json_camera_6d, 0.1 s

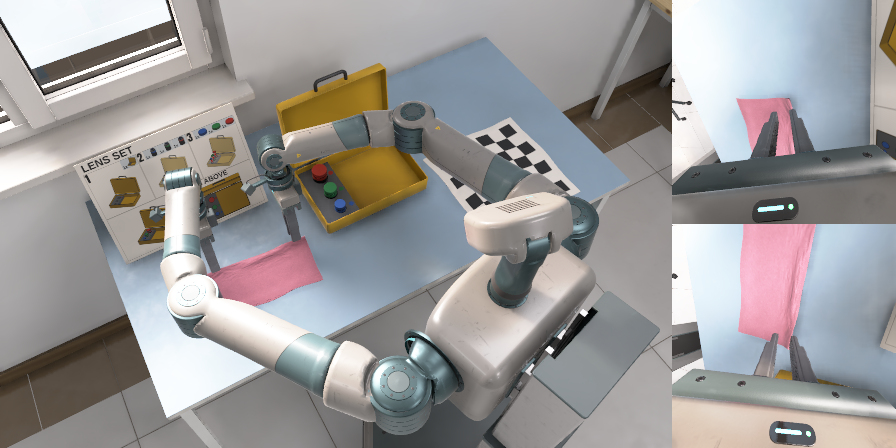R -112 23 1626, 15 74 65, -38 -56 73, 22. L -316 102 1581, 14 75 65, -39 -56 73, 22. Base. Camera 1432, -3 -54 -84
{"right": {"position": [-0.112, 0.023, 1.626], "rotation": [-0.912, 0.357, -0.201, -0.382, -0.564, 0.732], "gripper": 0.022}, "left": {"position": [-0.316, 0.102, 1.581], "rotation": [-0.911, 0.354, -0.209, -0.386, -0.561, 0.732], "gripper": 0.022}, "base": [0.000, 0.000, 0.000]}

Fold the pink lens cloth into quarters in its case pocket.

{"right": {"position": [-0.120, 0.024, 1.601], "rotation": [-0.827, 0.479, -0.295, -0.545, -0.554, 0.630], "gripper": 0.022}, "left": {"position": [-0.320, 0.107, 1.552], "rotation": [-0.821, 0.485, -0.303, -0.553, -0.542, 0.632], "gripper": 0.022}, "base": [0.000, 0.000, 0.000]}
